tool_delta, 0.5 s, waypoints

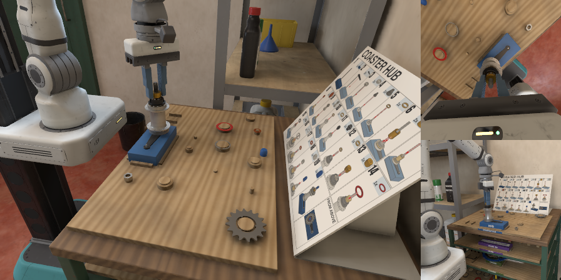R -123 230 589, 0 100 1, -80 0 -60, 23. Camera 1241, 2 52 85, 100 -4 0

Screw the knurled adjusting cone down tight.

R500501500500501621494
